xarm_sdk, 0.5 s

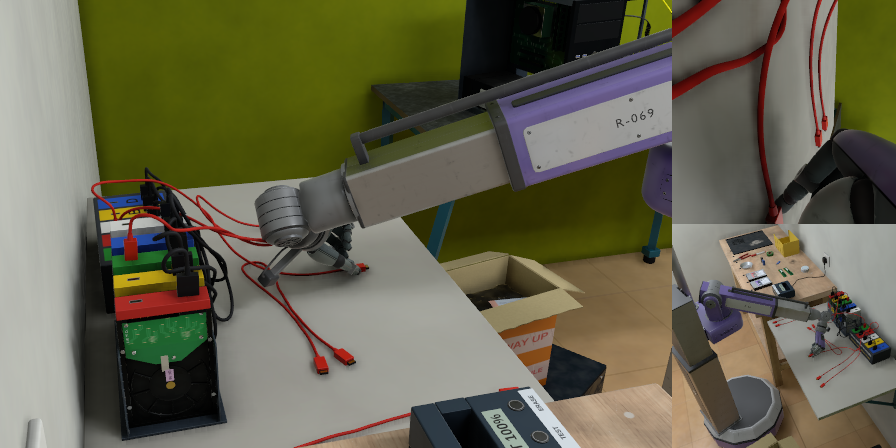R 372 -435 12, -69 24 -68, -29 -95 -4, 0, tips 15 38 121, 15 65 123, 6 36 85, -9 31 77, -18 32 69. Base. Camera 1020 436 604, -52 -74 -43, -82 57 2
arm.set_servo_cartesian([371.7, -434.6, 11.9, -176.3, 47.1, -14.4])
arm.set_gripper_position(0)
arm.move_thumb(14.8, 37.9, 121.3)
arm.move_index(15.4, 64.5, 122.5)
arm.move_middle(6.3, 35.9, 85.4)
arm.move_ring(-8.6, 31.2, 77.1)
arm.move_little(-18.1, 31.8, 69.3)
base.move(0.0, 0.0, 0.0)

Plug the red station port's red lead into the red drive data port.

arm.set_servo_cartesian([371.3, -434.1, 12.1, -175.7, 47.0, -14.0])
arm.set_gripper_position(1)
arm.move_thumb(16.7, 50.8, 116.2)
arm.move_index(17.8, 49.3, 119.0)
arm.move_middle(6.3, 32.9, 78.3)
arm.move_ring(-8.4, 29.3, 70.0)
arm.move_little(-15.9, 29.6, 61.3)
base.move(0.1, -0.1, 0.0)
